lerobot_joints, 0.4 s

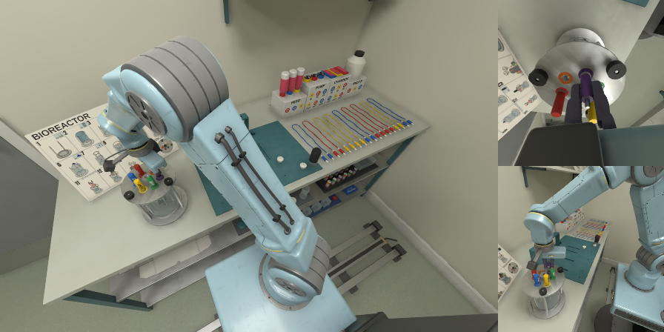R joints -36 28 -8 100 -12 60 76, 495 250 215, 1 -1 -100, -91 -42 0, 15. Torso joints 528. Base. Camera 8 151 710, 56 -28 -78, -45 -90 0
{"j1.pos": -36.0, "j2.pos": 28.3, "j3.pos": -8.1, "j4.pos": 100.5, "j5.pos": -12.4, "j6.pos": 60.3, "j7.pos": 75.6, "grip.pos": 21, "t1.pos": 528.2, "forward.pos": 0.0, "left.pos": 0.0, "turn_left.pos": 0.0}

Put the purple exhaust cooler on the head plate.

{"j1.pos": -36.0, "j2.pos": 28.7, "j3.pos": -8.0, "j4.pos": 100.8, "j5.pos": -12.0, "j6.pos": 59.4, "j7.pos": 75.8, "grip.pos": 0, "t1.pos": 528.2, "forward.pos": 0.0, "left.pos": 0.1, "turn_left.pos": 0.0}
